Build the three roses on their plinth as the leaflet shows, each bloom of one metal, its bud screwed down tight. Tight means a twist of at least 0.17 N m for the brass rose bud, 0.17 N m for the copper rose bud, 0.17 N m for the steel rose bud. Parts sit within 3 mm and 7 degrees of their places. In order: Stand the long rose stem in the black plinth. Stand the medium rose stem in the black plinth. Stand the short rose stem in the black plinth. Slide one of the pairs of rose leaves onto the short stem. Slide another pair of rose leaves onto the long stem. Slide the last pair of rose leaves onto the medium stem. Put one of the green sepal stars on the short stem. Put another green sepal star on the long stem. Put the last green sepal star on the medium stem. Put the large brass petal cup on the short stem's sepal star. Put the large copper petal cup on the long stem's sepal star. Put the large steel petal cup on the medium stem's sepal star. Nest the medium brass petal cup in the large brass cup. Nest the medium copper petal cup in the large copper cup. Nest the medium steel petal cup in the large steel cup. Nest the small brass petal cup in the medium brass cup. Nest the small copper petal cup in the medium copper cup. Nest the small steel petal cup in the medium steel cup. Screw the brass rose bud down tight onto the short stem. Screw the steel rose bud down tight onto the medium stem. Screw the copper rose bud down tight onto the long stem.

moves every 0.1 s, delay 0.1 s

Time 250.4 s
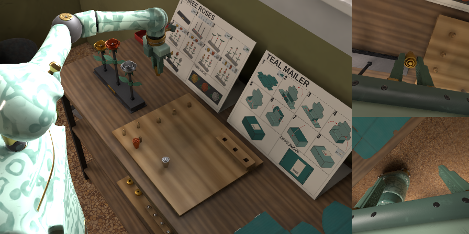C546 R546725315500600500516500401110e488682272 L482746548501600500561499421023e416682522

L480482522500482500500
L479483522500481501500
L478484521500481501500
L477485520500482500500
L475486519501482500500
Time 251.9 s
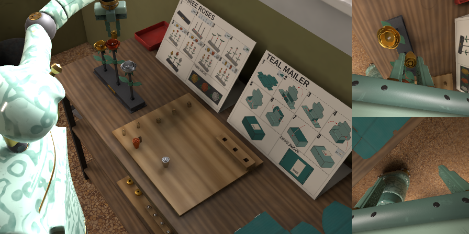C546 R546725315500600500516500401110e488683271 L440728577500600500599500514023e397681521

L469504507500482500500
L471506505500482500500
L480504503500486500500
L491502501500493500500
hold
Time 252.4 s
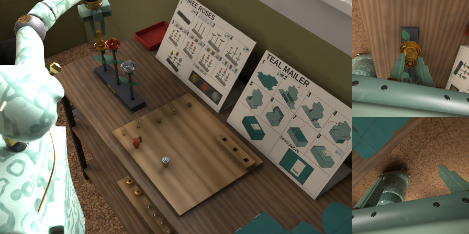C546 R546725315500600500516500401110e488683271 L427731580500600500591500542023e389682519

hold
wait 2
L500502498
L501505497
L501507497501500501500
L501507498
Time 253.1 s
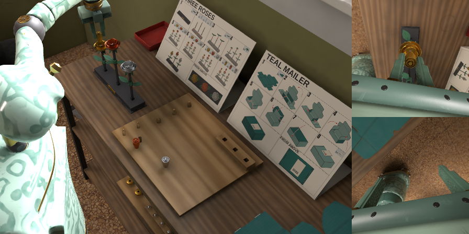C546 R546725315501600500516500401110e488683271 L427732580500600500590500543023e388682519

L500506499
L500505500
L500505500
L500505500
L500504500
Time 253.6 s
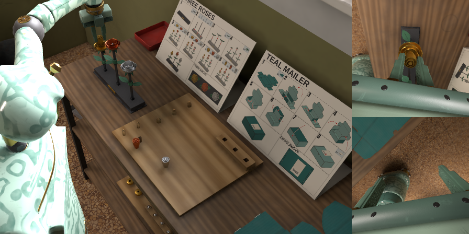C546 R546725315501600500516500401110e488683271 L427736579499600501590500543023e388682519

L499503500
hold
hold
hold
L500502500500508500500
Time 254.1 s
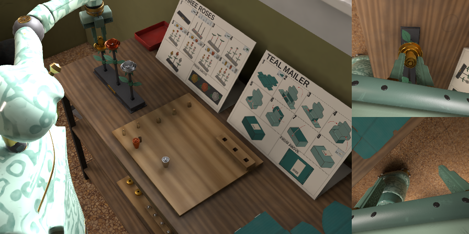C546 R546725315501600500516500401110e488683271 L427736579500600501590500543023e388682519

L500502500500518500500
L500502500500534500500
Re500499500 L499502500500548501500e500506500
L499502500500555501500
L499502500500556501500
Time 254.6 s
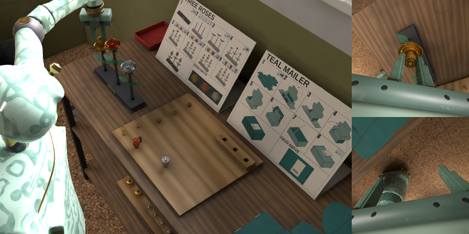C546 R546725315501600500516500401110e488682271 L428737579500600501599500487023e387683518

L499502500500556501500
L499502501500557501500
Re500499500 L499502501500557501500e501506500
L499502500501557501500
L499502500501557501500
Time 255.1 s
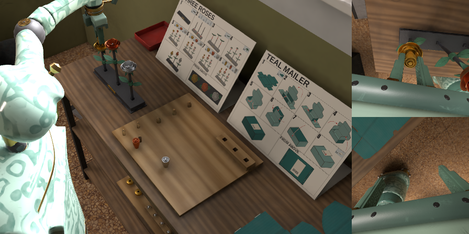C546 R546725315501600500516500401110e488682271 L428737579501600501538501408023e388685518

L499502501501556501500
L499502501501557501500e502506500
L499502501501556501500
L499502500501556501500
L499502500501556501500
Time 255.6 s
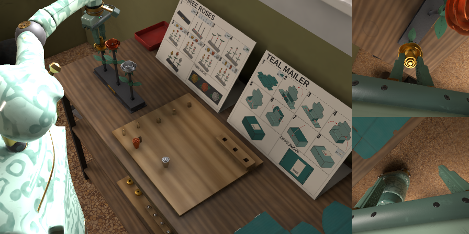C546 R546725315501600500516500401110e488682271 L428737579500600501439501420023e388687518

L499502501501556501500
L499502501500556501500e501505499
L499502500500556501500
L499502500500557501500
L499502500500556501500e501505499
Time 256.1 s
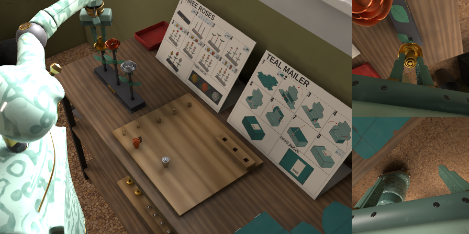C546 R546725315501600500516500401110e488682271 L428737579500600501401500513023e388688518

L498502500500552501500
L498502501500533500500
L498502501500513500500
L499502500
hold
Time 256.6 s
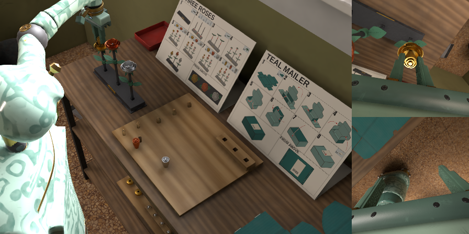C546 R546725315501600500516500401110e488682271 L428737579500600501426500567023e389689518

hold
L499502500500492500512
L499501500500482500500
L499499500500466500500
L500498500500452500500e501499500
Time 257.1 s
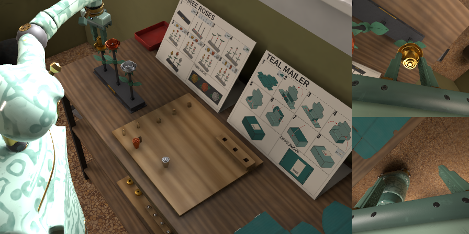C546 R546725316501600500516500401110e488682271 L427737579500600501414500552035e388689518

L500498500500446499500
L500499500500445499500
L499500500500444500500
L500499500500444500500
L500499500500444499500e500500500
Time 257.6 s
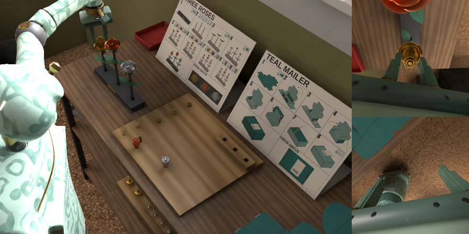C546 R546725315501600500516500401110e488682271 L427737579500600501411500455035e388687518

L500499500500444499500
L499500500500444499500
L500500499500444500500
L500499499499445500500
L500499500499444499500e502499499
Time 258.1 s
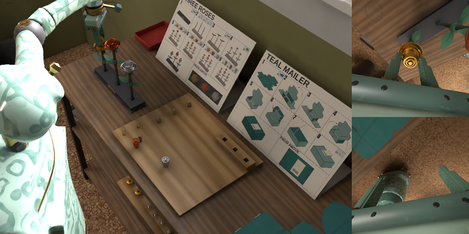C546 R546725315501600500516500401110e488682271 L427737579500600502494502400035e387686518

L500500500500444499500
L499500500500445499500
L499499499500445499500
L500499499500444499500
L500500500500444500500e500498500
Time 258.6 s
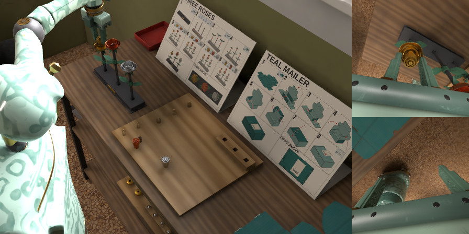C546 R546725315501600500516500401110e488682271 L427737579500600501584501445035e387684518

L500500500500444500500
L500499500500444499500
L500499500500445499500e500499501
L500499500500444499500
L500500500500444499500
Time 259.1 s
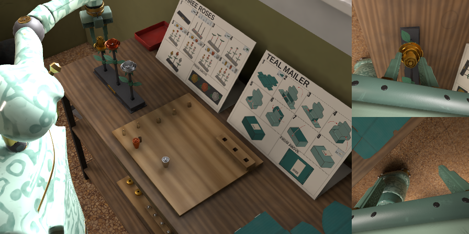C546 R546725315501600500516500401110e488682271 L428736579499600501590500544035e388683519

L499500499500444499500
L499499499500448499500
L499499500500467499500
hold
L500500500500499500500
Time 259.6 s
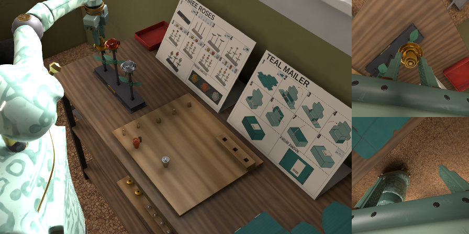C546 R546725315501600500516500401110e488682271 L427736579500600501529499596035e387681518

hold
L500500500500502500465
L500500500500508500500e500503500
L500499500500517500500
L501499500500533500500
